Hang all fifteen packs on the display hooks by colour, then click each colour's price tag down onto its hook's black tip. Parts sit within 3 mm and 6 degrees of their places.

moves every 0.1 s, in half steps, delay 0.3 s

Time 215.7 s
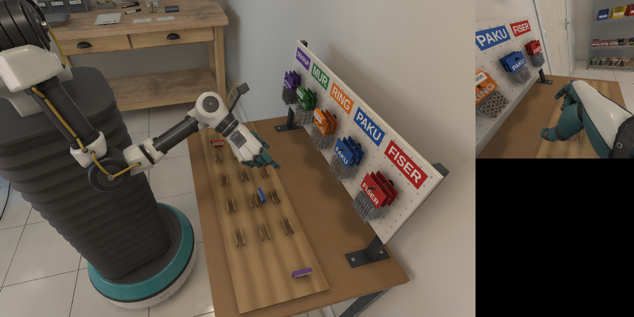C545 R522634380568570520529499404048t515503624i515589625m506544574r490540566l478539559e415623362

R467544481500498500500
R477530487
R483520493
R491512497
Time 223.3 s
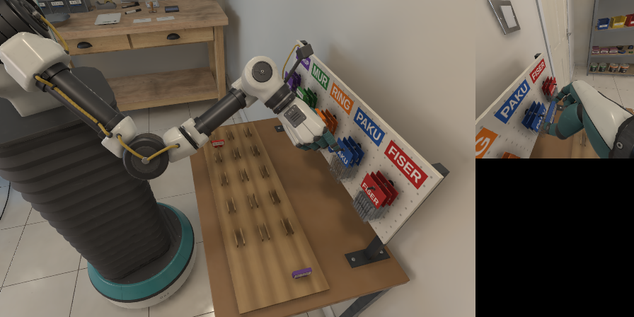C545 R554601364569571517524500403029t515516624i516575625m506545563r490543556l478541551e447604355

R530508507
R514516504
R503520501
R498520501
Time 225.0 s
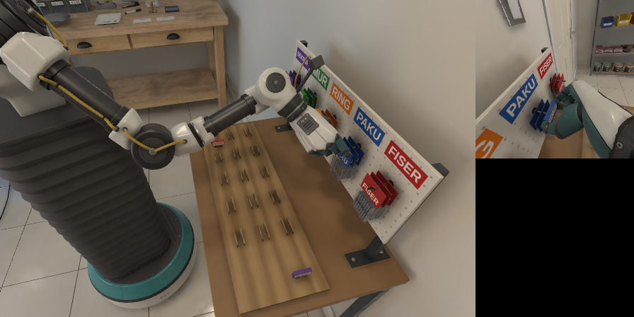C545 R563607365570569517525499403028t520516624i514574625m506545562r490543556l478541551e450603362

R501512504
R501494504
R501486504
R499484503t499534490i506467489
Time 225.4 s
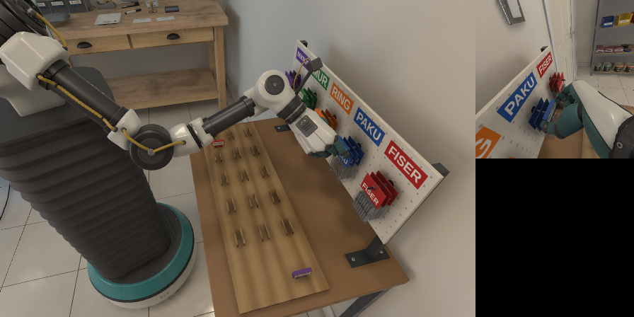C545 R563608365570569518526499403028t522516624i514574625m506545562r490543556l478541551e450603362

R497484503
hold
hold
hold
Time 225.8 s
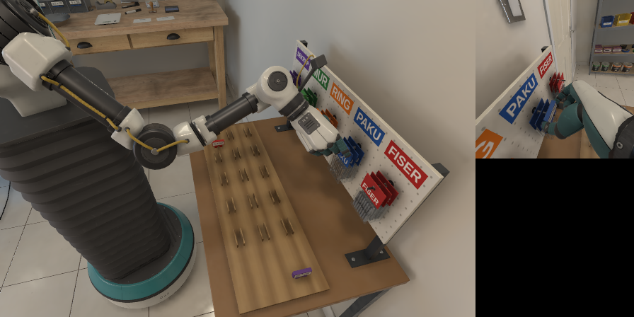C545 R563607365568571517525500403029t519515625i514574625m506545562r490543556l478541551e451603362

R499486503t501518497i502482496
R498488501t500499500i500499500
Rt500498500i500502500
Rt500496500i501504500
Rt500491500i501510500m500499503r500499502l500499502
Rt498487500i500516500m500499507r500496503l501497503
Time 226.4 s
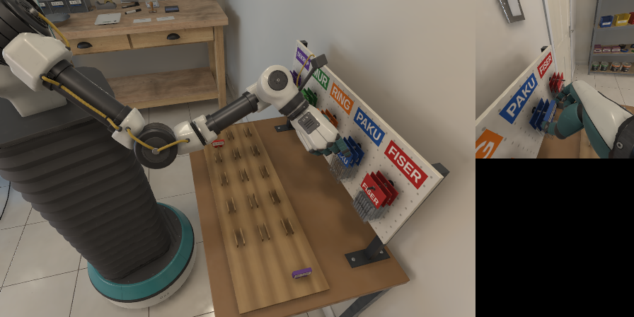C545 R563607366568571517524500403030t519515625i514575625m506545562r490543556l478541551e451603363

R487496498t497492500i500511500m500498507r500499505l500498505
R473496494i500505500m500499507r500499503l500499503
R448498490501498502500t498501500m500500505r500501505l500500502
R434506486499496504500i500499500m500501504r500499505l501500502
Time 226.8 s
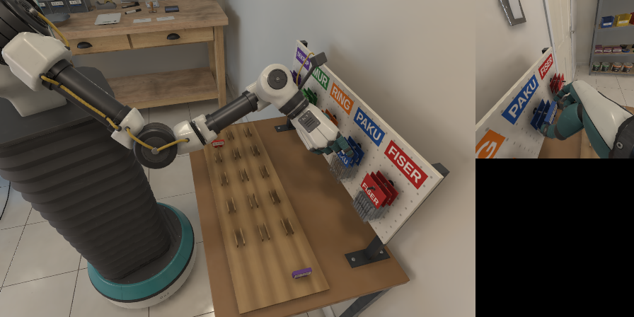C545 R563606366569570518525500403043t518506625i515585626m506544565r490542557l478540553e451602363

R437520487497490511500
R455534492497484518500r500500502
R476546497497478524500r500500501l500500502
R490556503497474528500r500500501
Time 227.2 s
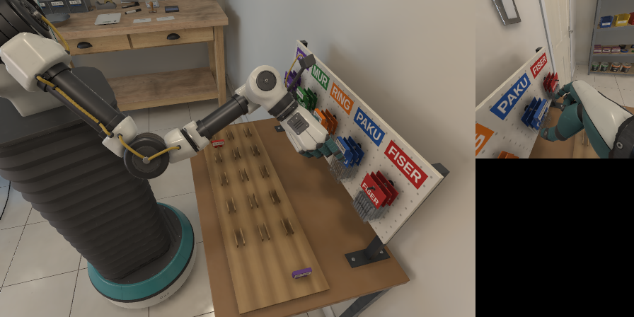C545 R555607364568571518526500403048t515503625i515590626m506543573r490541563l478539556e446605354

R496558506497470528500
R493558504497468528500l500500501
R488556502499468528500
R486556502500468525500
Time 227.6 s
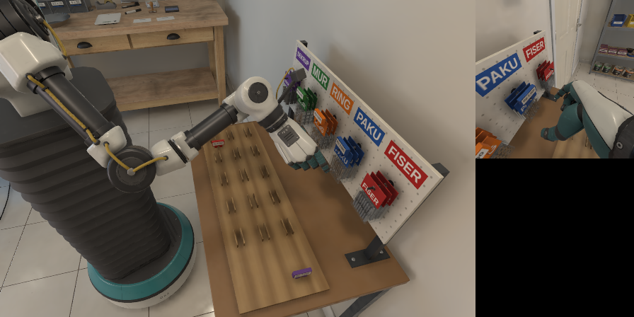C545 R548616363553581525539503408048t515504625i515590626m506544574r490540566l479539559e442605346

R484552503502468525500
R482552504504468524500
R480550502503468522500
R477550501504466520500
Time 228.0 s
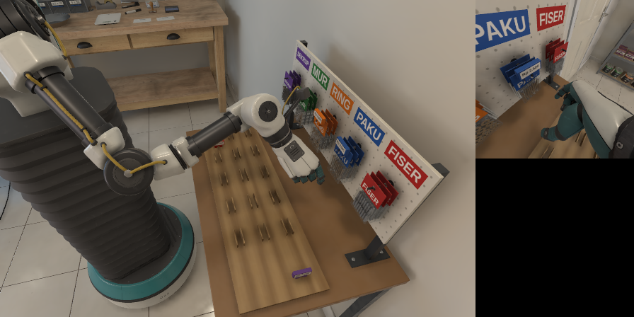C545 R546629364530589533557511419048t515504625i515590626m506544574r490540566l478539559e442603343

R477546501506464519500
R475544500510464518500
R473540500511464515500
R471538501513464515500
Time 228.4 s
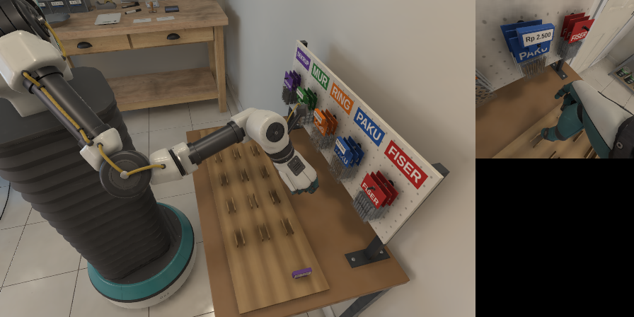C545 R542640364508591540571523434048t515504625i515590626m506544574r490540566l478539559e441601340

R471534501514464512500
R472528499517466507500
R472526499518466505500
R473522496521466501500
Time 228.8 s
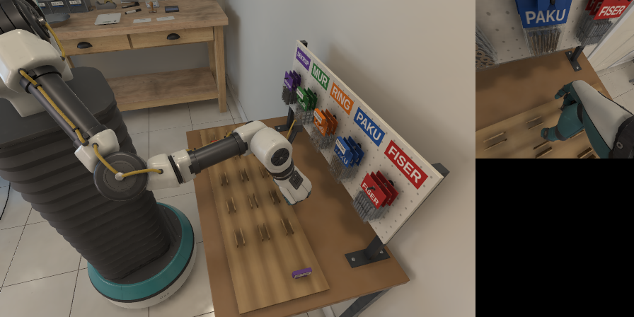C545 R536649365486588546582536456048t515504625i515590626m506544574r490540566l478539559e441599336

R475516495522466497500
R477512493523468493500
R483504493525472486500
R486500490525474481500
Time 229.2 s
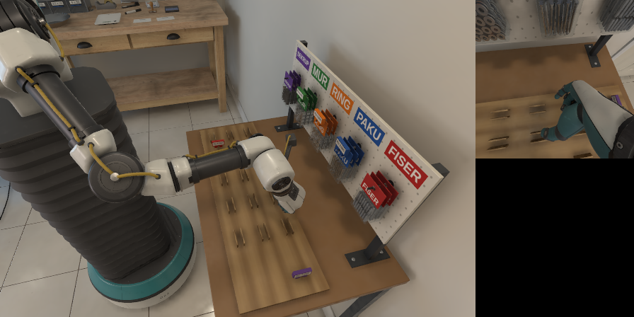C545 R530655364471581551588543482048t515504625i515590626m506544574r490540566l478539559e441596333

R491494486524478477500
R496488482523482474500
R504482480522488472500
R508480479518492471500
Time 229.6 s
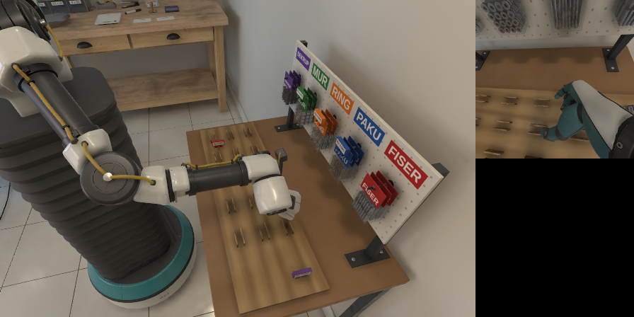C545 R527657363466574558593537507048t515504625i515590626m506544574r490540566l478539559e441593328

R510480480514496472500
R509482482509498476500
R506486487507500483500
R503488491504500488500
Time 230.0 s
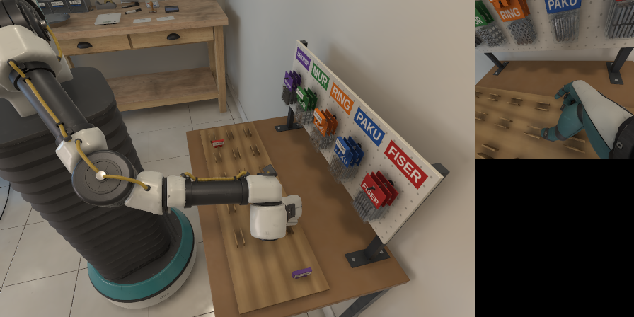C545 R528655359474571566596517521048t515504625i515590626m506544574r490540566l478539559e441589325

R503490495502500493500
R499492498501500496500
hold
hold
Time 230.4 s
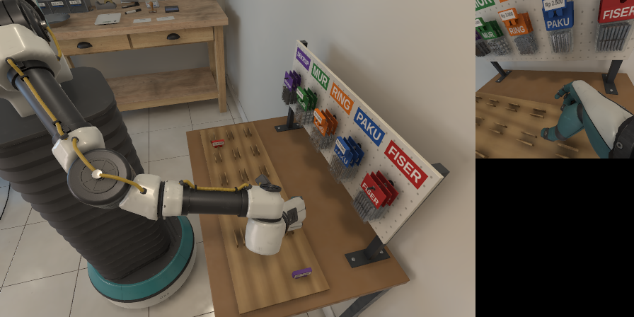C545 R530652356483570569598502522048t515504625i515590626m506544574r490540566l478539559e441587323

hold
B500499500
B498495500
B496489500
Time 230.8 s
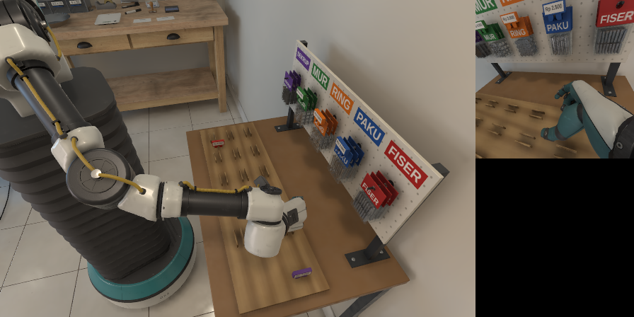C545 R530652355484570569598500522048t515504625i515590626m506544574r490540566l478539559e441586323

B494483500
R499498496 B492478500
B490473500
B489469500
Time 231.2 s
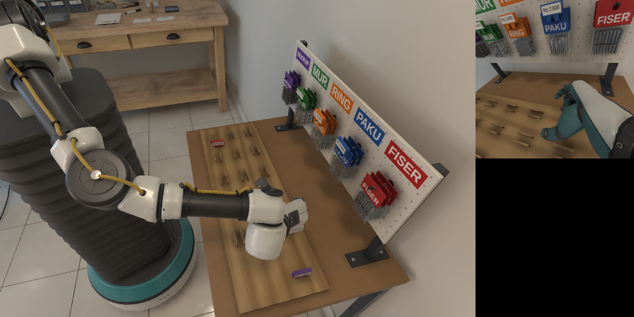C545 R531652353484570569598500522048t515504625i515590626m506544574r490540566l478539559e442586321

B488465500
B487464500
B487462501
B487462501
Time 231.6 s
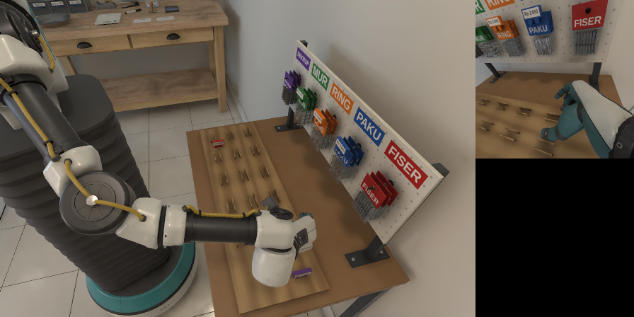C545 R534652340484570569598500522048t515504625i515590626m506544574r490540566l478539559e445587310

B487463500
B487464500
B488466500
B489470500
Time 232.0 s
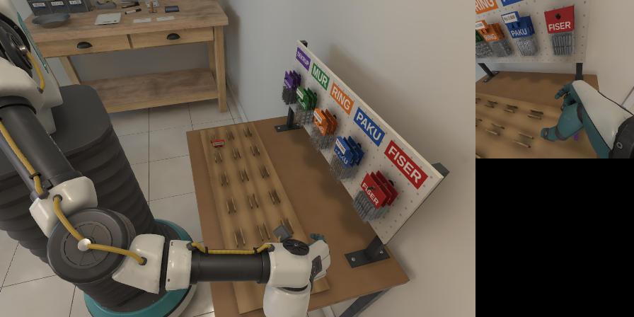C545 R538652324484570569597500522048t515504625i515590626m506544574r490540566l478539559e449586294

B490474500
B493479500
B495484500
B497490500
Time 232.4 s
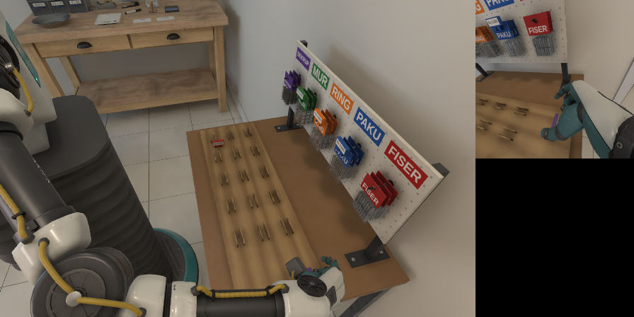C545 R542652310484570569598500522048t515504625i515590626m506544574r490540566l478539559e452586279

hold
hold
hold
R496500506
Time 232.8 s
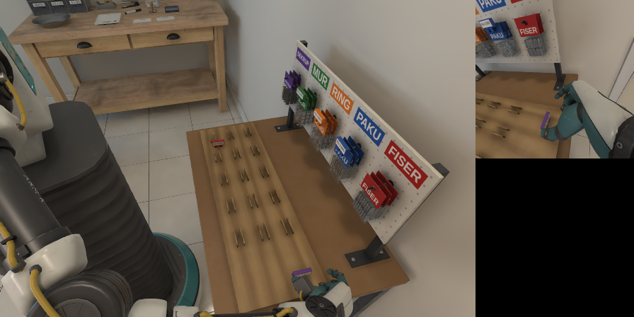C545 R544652304484570569598500522048t515504625i515590626m506544574r490540566l478539559e454586271

R496506506498502501500
hold
hold
R499496503499500498500
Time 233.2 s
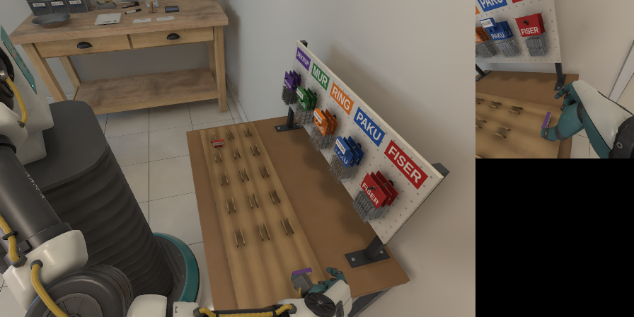C545 R543652305484570569598500522048t515504625i515590626m506544574r490540566l478539559e454586272

hold
R497496503
R497500503
R496510508
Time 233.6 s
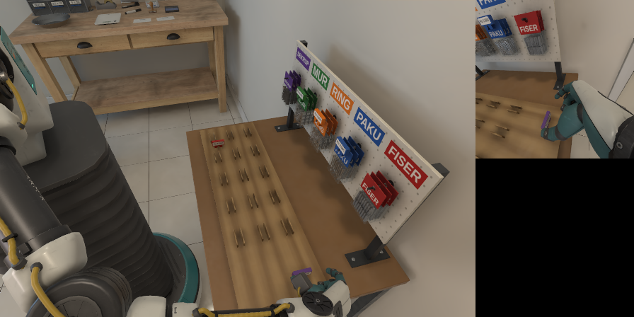C545 R543653305485571569598500521048t515504625i515590626m506544574r490540566l478539559e454587272

R496524514500498500500
R493542525
R493550530
R491548530
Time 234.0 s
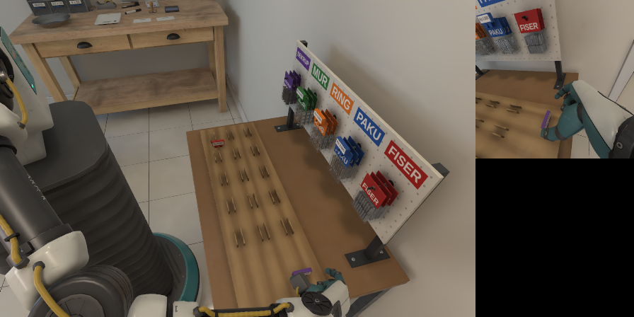C545 R543655306485571569598500522048t515504625i515590626m506544574r490540566l478539559e454588272

R493538523
R495528516
R495518512
R496508506
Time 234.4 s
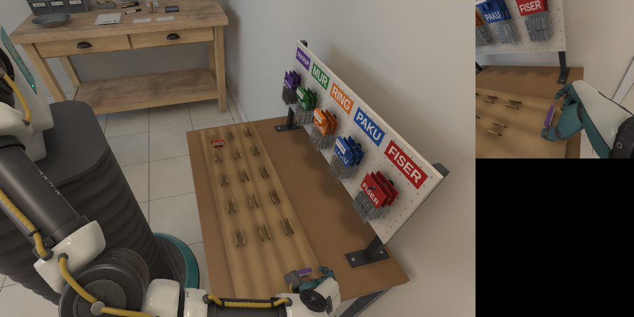C545 R542665311484571569597500522048t515504625i515590626m506544574r490540566l478539559e456594280

R495502504
hold
hold
hold
